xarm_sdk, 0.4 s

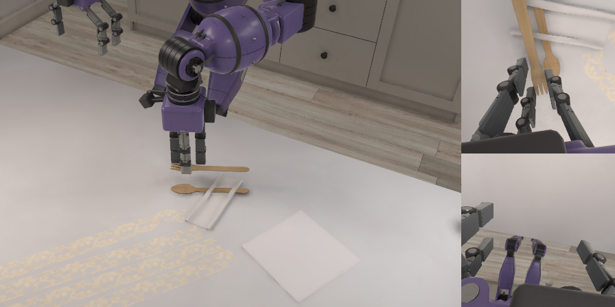R 582 -9 186, 0 0 -100, 0 -100 0, 128. L 716 339 61, -3 4 -100, 93 37 -1, 23. Camera 1571 793 862, -72 -30 -63, -43 90 6
right.set_servo_cartesian([582.4, -8.5, 185.7, 180.0, 0.0, 0.0])
right.set_gripper_position(849)
left.set_servo_cartesian([716.2, 339.1, 60.8, -179.4, -2.9, 111.8])
left.set_gripper_position(153)

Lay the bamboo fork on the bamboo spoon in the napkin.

right.set_servo_cartesian([582.6, -8.5, 186.3, 180.0, 0.0, 0.0])
right.set_gripper_position(850)
left.set_servo_cartesian([716.6, 342.3, 59.8, -179.9, -2.8, 115.4])
left.set_gripper_position(137)
